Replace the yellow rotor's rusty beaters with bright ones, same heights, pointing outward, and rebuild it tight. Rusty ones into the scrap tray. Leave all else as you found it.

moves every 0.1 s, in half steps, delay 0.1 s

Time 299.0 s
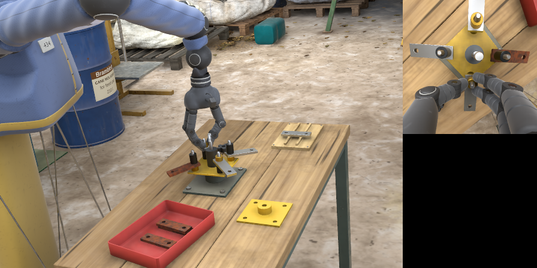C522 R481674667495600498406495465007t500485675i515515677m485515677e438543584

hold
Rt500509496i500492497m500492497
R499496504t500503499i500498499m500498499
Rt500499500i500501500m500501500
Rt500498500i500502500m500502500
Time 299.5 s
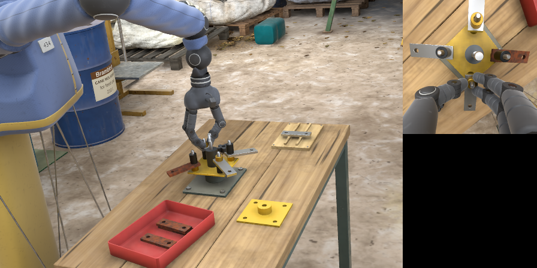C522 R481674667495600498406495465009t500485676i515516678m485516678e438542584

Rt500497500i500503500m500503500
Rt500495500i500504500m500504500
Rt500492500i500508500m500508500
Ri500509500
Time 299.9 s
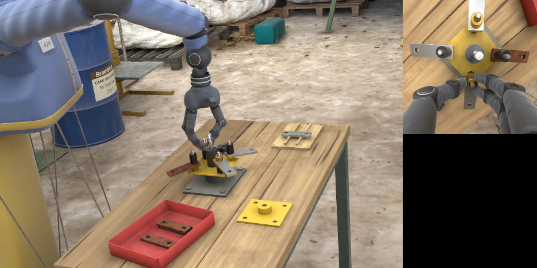C522 R481674667495600498406495465016t500480676i515519677m485519678e438543584

Rt500495501
Ri500502501
R497488500500498500500
R496472499500492500500t500499500i500498500e490482496
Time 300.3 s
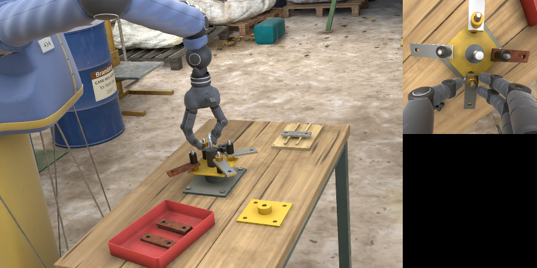C522 R481674667495600498406495465029t500474676i515527678m485525678e438542583

R492456492501474499500e479468490
R486446480501446499500e467462482
R482452470501424499500e460464475
R477468466501414499500e459474470
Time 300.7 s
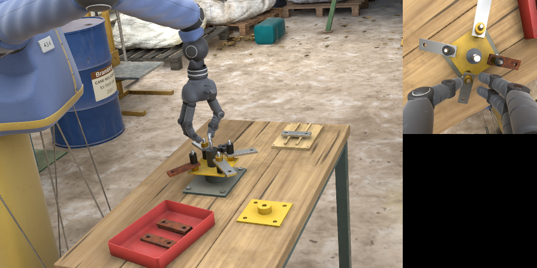C522 R479665664497600498420496440029t500473676i515525678m485525678e431534580

R479482465501410499500e459484468
R479494465501408499500e460492466
R479504465503410500500e462502465
R477518466503412500500e466508469
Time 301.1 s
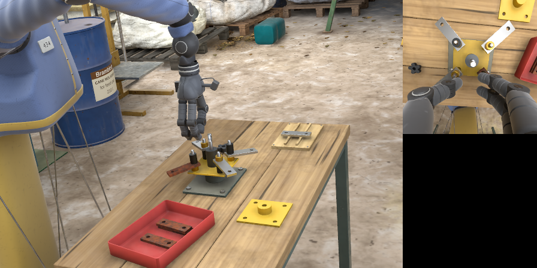C522 R475662656500600498476498403029t500473676i515525678m485525678e423531573

R479530470503420500500
R483548477500436500500e487548470
R490556484500458500500e496570470
R494550494500480500500e503556483
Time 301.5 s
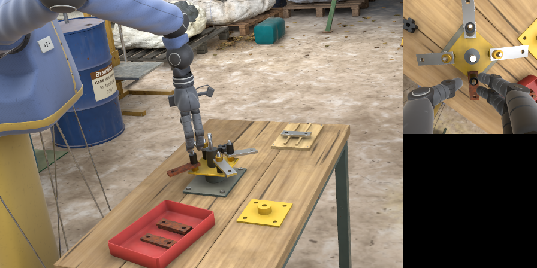C522 R472669650500600500526500403029t500473676i515525678m485525678e419535569

R497532500e504532493
R497512503
hold
R497496503500500500500
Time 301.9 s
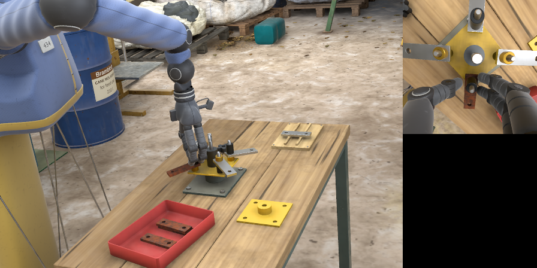C522 R471678649500600500535500406029t500473676i515525678m485525678e420543567

hold
Rt500506500i500494500m500494500
R499496501t500512500i500489500m500489500
Ri500489500m500489500
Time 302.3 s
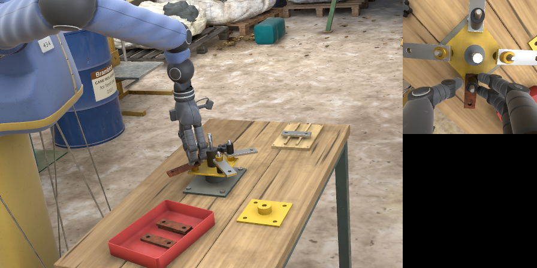C522 R471677649500600500535500406024t500476676i515523678m485523678e420543567

Rt500504499i500497499m500497499
Rt500509496i500493497m500493497
Rt500516492i500489495m500487494
R499492501t500518491i500487495m500485494
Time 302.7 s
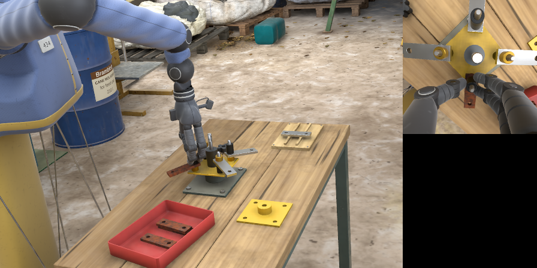C522 R471677649500600500535500406012t500483676i515516677m485518678e420543567

R499476501t500518492i500488496m500484494
R497460503
R497446503
R499438501
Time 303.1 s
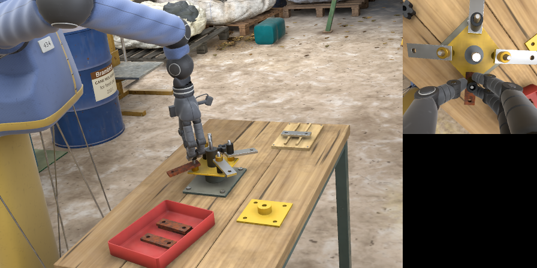C522 R471672649500600500535500406008t500485675i515513677m485516677e418539566

R499434501
R489442514e487466504
R463460542497500500500
R441488565496500499500
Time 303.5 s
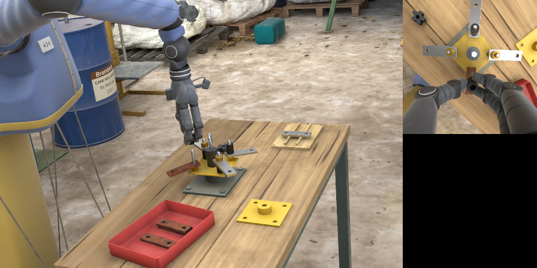C522 R469659650500600500535500406008t500485675i515514677m485517677e416532567

R431526572496500499500
R434560567494500500500e559528534
R446584554e565544540
R460596542e559564534
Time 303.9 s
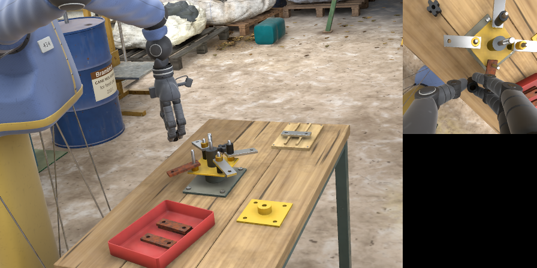C522 R457665663501600496535496406008t500485675i515514677m485517677e425534574

R470604530500500500500e550580521
R480600517e537580514
R490582510e523568506
R494558506
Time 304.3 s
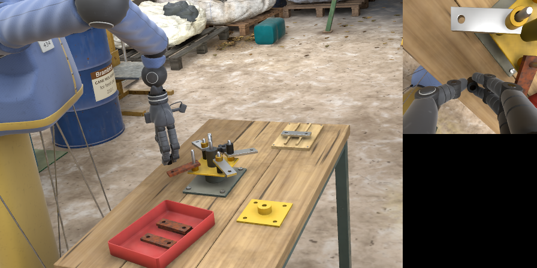C522 R450690670501600495534495406008t500485675i515514677m485517677e439552582

R497536503
R497520503
R499506501
hold
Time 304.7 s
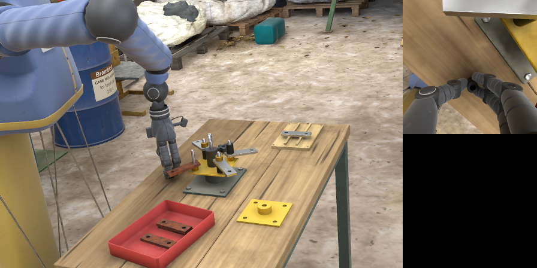C522 R450698670501600496535496406008t500485675i515514677m485517677e440557582

hold
R497496503499500499500
hold
Rt500510496i500493498m500490497
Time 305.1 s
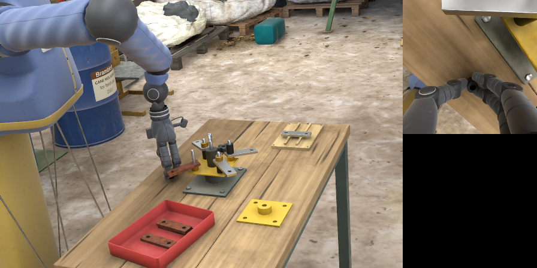C522 R450698670502600496535495406008t500485675i515514677m485517677e440557582

R499496501t500502500i500499500m500498500
Rt500499500i500501500m500501500
Rt500498500i500502500m500502500
Rt500497499i500504499m500503499
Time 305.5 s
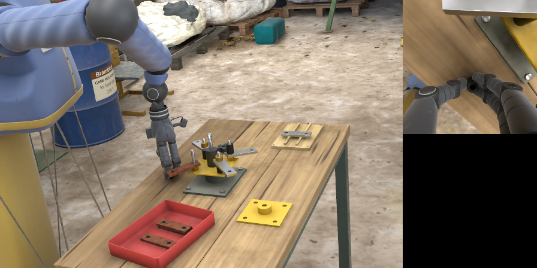C522 R450698670502600495535495406011t500483676i515515677m485518678e440557582

Rt500494500i500508500m500506500
Rt500486500i500515500m500513500
Rt500487501i500513501m500511500
Rm500507500
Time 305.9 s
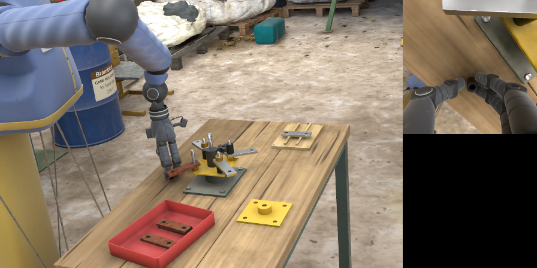C522 R450698670502600495534495406030t500474676i515525677m485527678e440556582

hold
R500492503
R500476503
R500454500t500499500m500501500
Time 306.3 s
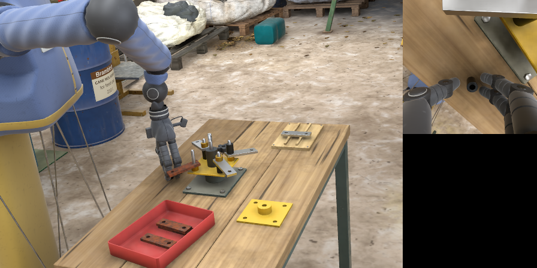C522 R450697670502600495535495406040t500468676i515531678m485531678e439555582

R503426494501500499500i500501500e466446477
R506406486e450432465
R511396475501500499500e435430455
R521402456503500497500e418442444
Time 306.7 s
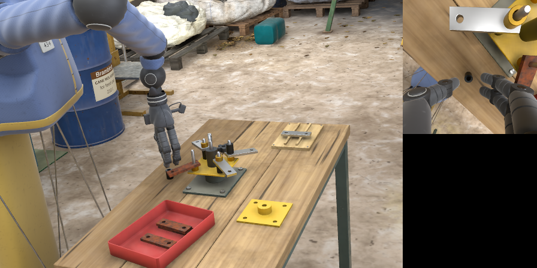C522 R451680667503600497535496406042t500467676i515531678m485532678e430541576

R532420436506500494500
R538456422507500493500
R538508419507500493500
R534548432506500494500
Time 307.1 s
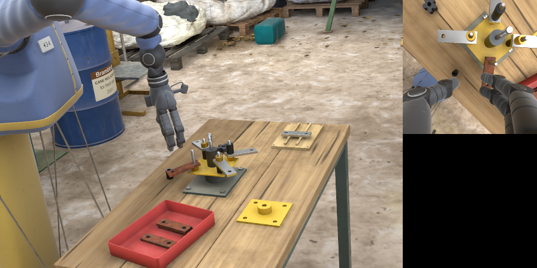C522 R459667653507600502535499406042t500467676i515531678m485532678e410540560

R521568462e477550469
R508564486500500497500e499546487
R500548500e500554489
R497530503e494554486
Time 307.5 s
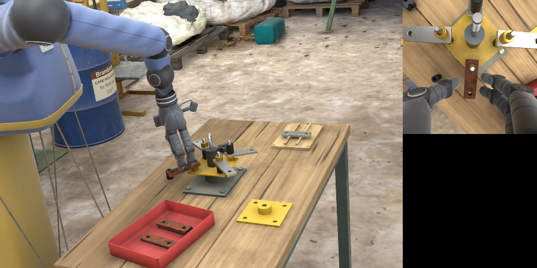C522 R463679645509600504535501406042t500467676i515531678m485532678e408548556

Re493532490
hold
hold
R499498504
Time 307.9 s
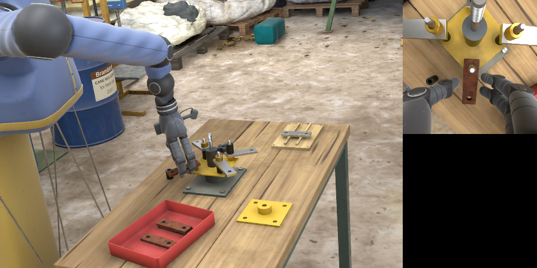C522 R463683645510599504534500406042t500467676i515531678m485532678e407554555

hold
R499498501t500502500i500498500m500498500
Rt500510500i500490500m500490500
R500496503t500511500i500489500m500489500
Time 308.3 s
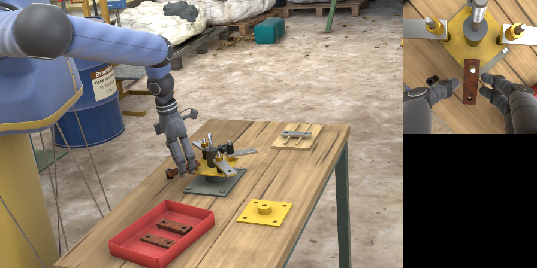C522 R463683645510599504535500406040t500468676i515531678m485531678e407554555

Rt500511500i500489500m500488500
R500498503t500502499i500498499m500498499
Rt500509496i500493497m500493497
Rt500517492i500487494m500488494
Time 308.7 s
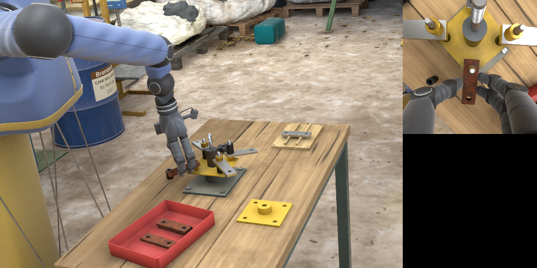C522 R463683645510599504534500406026t500475677i515524679m485524679e408554555

Rt500519492i500485495m500486495
Rt500520492i500484495m500484495
R500492503499500504500
R501486504496500510500
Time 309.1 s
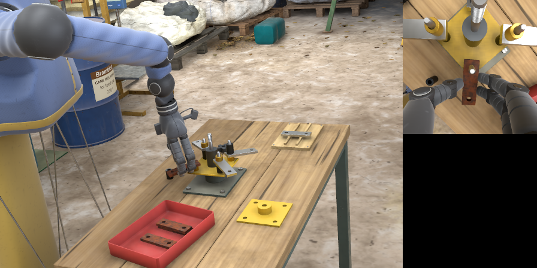C522 R463683645509600504534500406024t500477675i515523677m485523677e409554556

R503478503494500514500
R503472503494500514500
R501454504496500510500
R500436503
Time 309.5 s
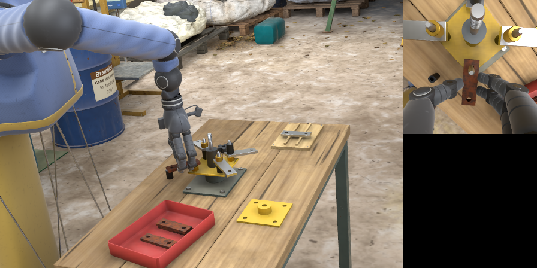C522 R463679645500600500534500406024t500477676i515523678m485523678e413549560

R499426501e480460497
R499426501e479462496
R493430482500508500500e459472482
R486440455500520500500e436482468
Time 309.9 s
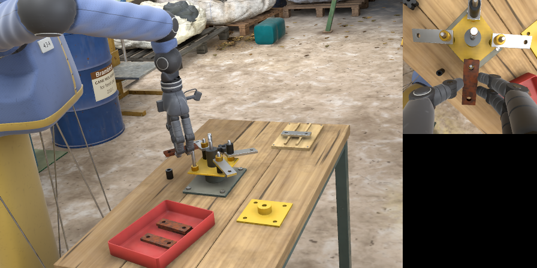C522 R463666644499600500535500406024t500477676i515523678m485523678e410543560

R479456425500532500500e415498455
R473474405500538500500e402514448
R470488397499542501500
R470496397499544501500
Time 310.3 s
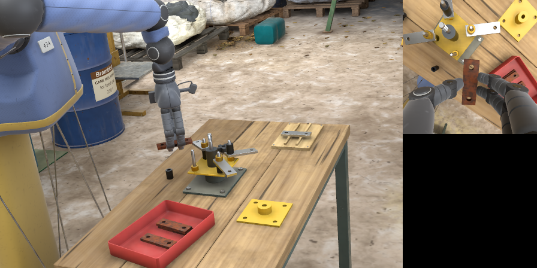C522 R459657626500600501510501400024t500477676i515523678m485523678e388543547

R472506398497542500500
R473512400497542500500e408538462
R470520400497542500500e412538469
R472526401499542499500e414544473
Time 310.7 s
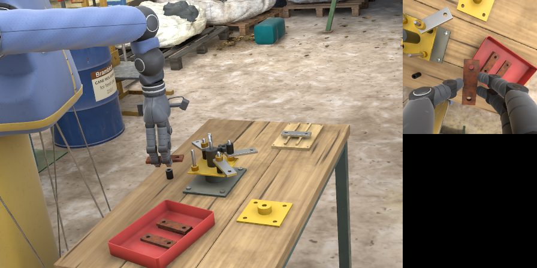C522 R453659603499600501477501403024t500477676i515523678m485523678e368551539

R472540404497540500500e422546476
R474550407497538500500e434546482
R477568421497534500500e450542487
R482584436497526500500e469540492
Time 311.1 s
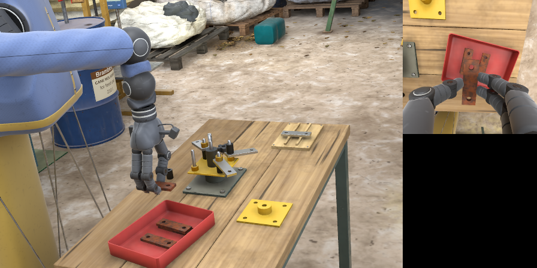C522 R448669582500600501449501414024t500477676i515523678m485523678e353561535

R489574460497516500500e487528496
R493554484499508499500e496518499
R497528500
hold
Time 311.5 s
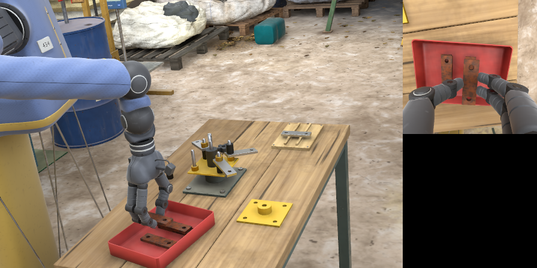C522 R446684574499600501440500420024t500477676i515523678m485523678e352565534

hold
hold
R499496501
hold
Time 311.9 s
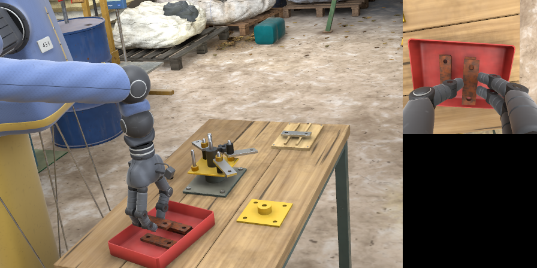C522 R446685574500600500440500420024t500477676i515523678m485523678e352565534

hold
R500494503
hold
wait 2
R497506503
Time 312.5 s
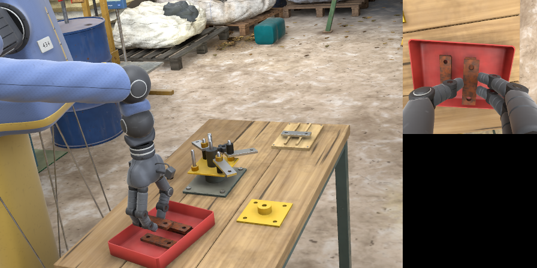C522 R446685574500600500441500420024t500477676i515523678m485523678e352565534

R499520504t500519493i500484494
R499532504
R500538503
R499532501e506522500
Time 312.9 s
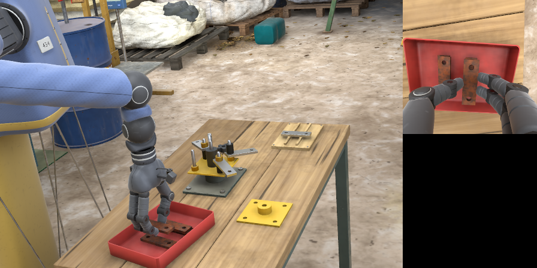C522 R446691574500600500441500420024t500476676i515523678m485523678e354566534

R499520501e503520500
R497506503e496512499
R497496503499500499500
hold
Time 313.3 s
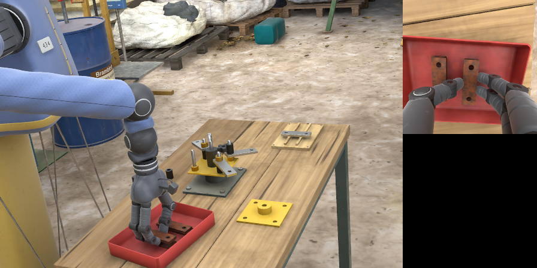C522 R446695574500600500441500420024t500476676i515523678m485523678e354569534

R500496503
hold
hold
Rt500510497i500492497m500492497
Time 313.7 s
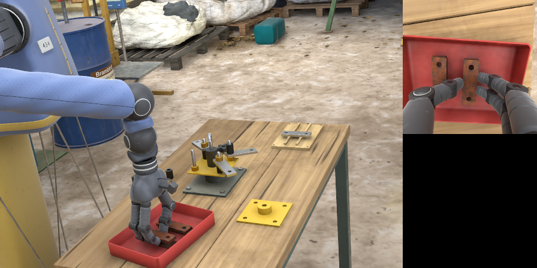C522 R446695574500600500441500420024t500476676i515523678m485523678e354569534

R499494501t500501500i500499500m500499500
Rt500499500i500502500m500502500
Rt500498500i500503500m500503500
Rt500497500i500503500m500503500
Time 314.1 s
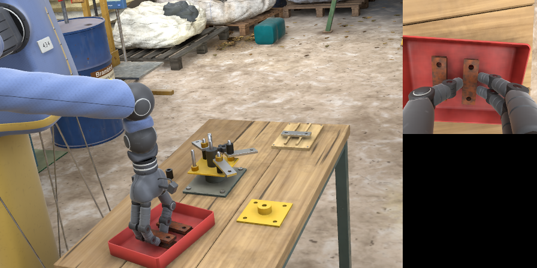C522 R446695574500600500441500420028t500474676i515525678m485525678e354569534

Rt500497500i500503500m500503500
R499492504
R500476506
R507458513t500499500
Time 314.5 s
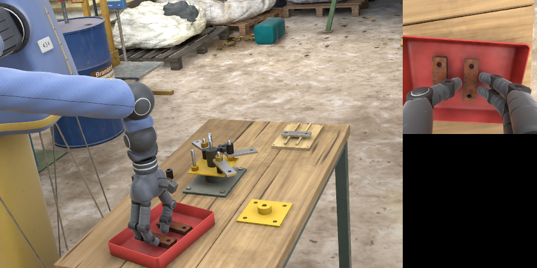C522 R446695574500600500441500420033t500472676i515528678m485527678e354569534

R527436535499498501500
R547422561
R564426581497496503500e591454520
R572440592497496503500e613454531
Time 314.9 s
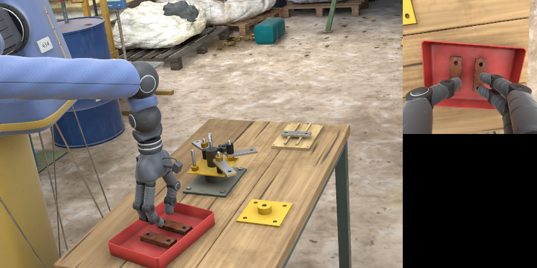C522 R452682581500600499441499419034t500471676i515528678m485528678e361565536

R578452597497496503500e622456539
R576462599497496503500e619460545
R578466597499496501500e617468552
R579470599499496501500e619476559
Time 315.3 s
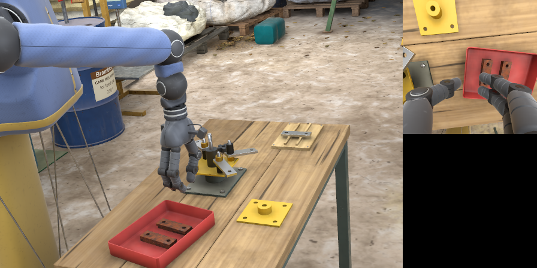C522 R470671604498600496444496417034t500471676i515528678m485528678e393552548

R581476603499496501500e617476566
R581480603497496500500
R581480603497494500500
R579484602499494501500
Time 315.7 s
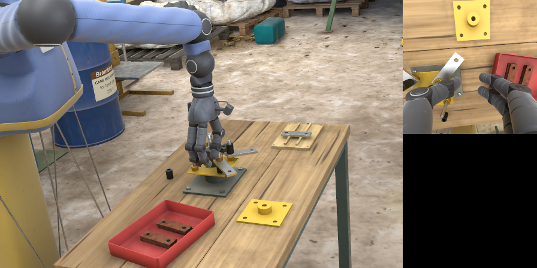C522 R486667624497600495446494416034t500471676i515528678m485528678e413548560

R579490602499496501500e601490589
R582490602497496500500
R582490602497496500500
R581494603497496500500
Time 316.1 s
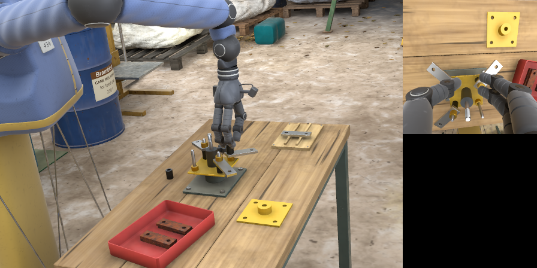C522 R506665649495600492450491414034t500471676i515528678m485528678e440545586

R579498602497496500500
R579500602497496500500e578506614
R579502602496496499500e574508622
R581506603496494499500e568512627
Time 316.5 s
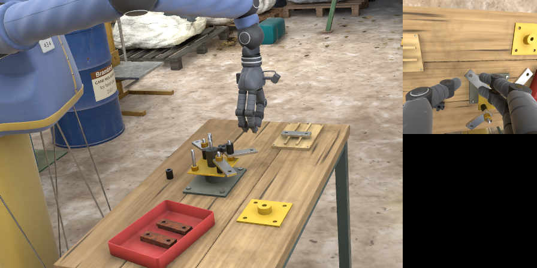C522 R524665671493599490453488413034t500471676i515528678m485528678e458545612

R581510603497494500500
R581512600497496500500
R578518597496496499500
R575524595496496499500
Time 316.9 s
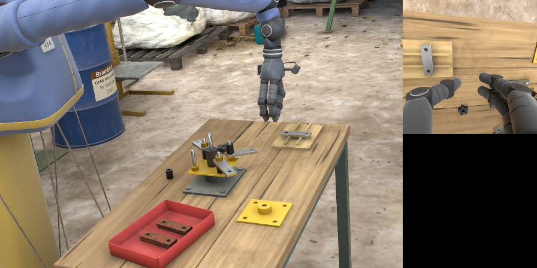C522 R540667691492599488456486412034t500471676i515528678m485528678e467549634

R571538588497496497500
R562550579497496497500
R538554549e514548602
R513546518e506526551
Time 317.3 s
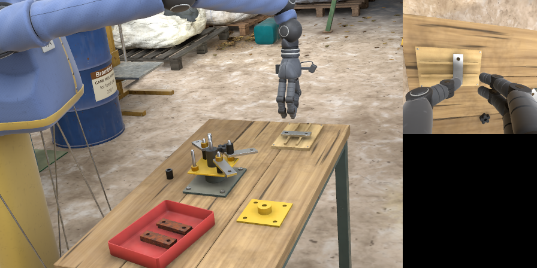C522 R555676710492599486458483411034t500471676i515528678m485528678e474559665

R500524497e501510513
hold
hold
R499498501
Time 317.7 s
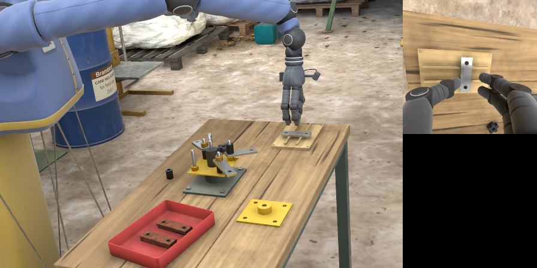C522 R557682712493599485458483411034t500471676i515528678m485528678e475561671

R499500501
R497510503
R499524504
R499536504
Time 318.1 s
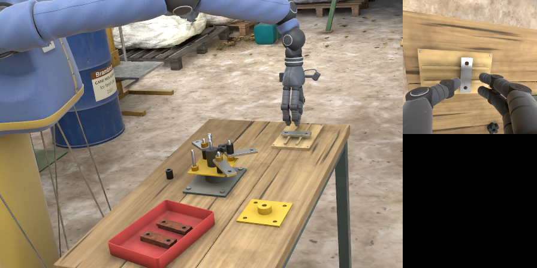C522 R557684713493599485458484411034t500471676i515528678m485528678e475561671

R499542501
R493536493
R489522483
R483510472
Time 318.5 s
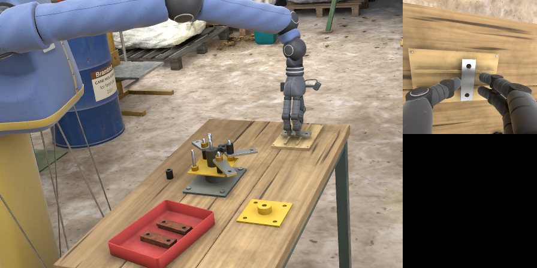C522 R557693712493599485458483411035t500471676i515528678m485528678e475567670

R479502465
R479498462
R480498463
R484502470513500496500e490492428
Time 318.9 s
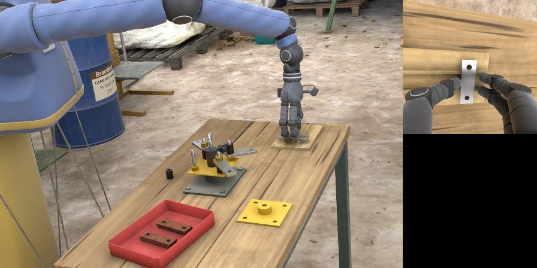C522 R553694705493599485458484411035t500470676i515528678m485528678e475566661

R486508477527500487500e480494384
R489504483525500489500
R494500494
R499500504504500499500
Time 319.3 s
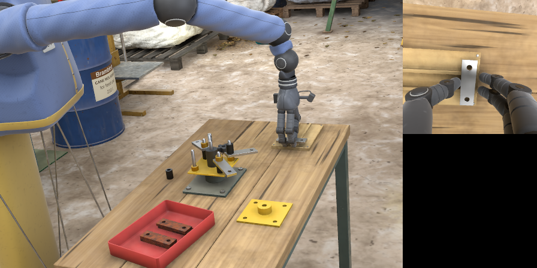C522 R551695699499600498458498409035t500470676i515528678m485528678e471563641

hold
R499496501m500499500
Rt500508500i500491500m500491500
Rt500502500i500498500m500498500
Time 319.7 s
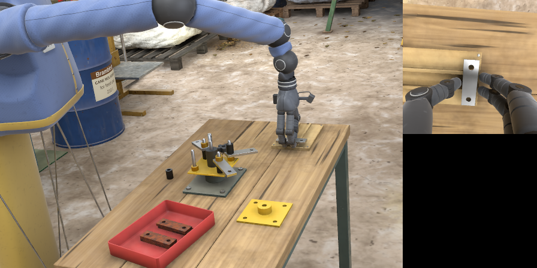C522 R551695700500600500458500409034t500471676i515528678m485527678e471564639

Rt500509497i500493498m500493498
Rt500515494i500490496m500490496
Rt500519492i500486495m500486495
hold
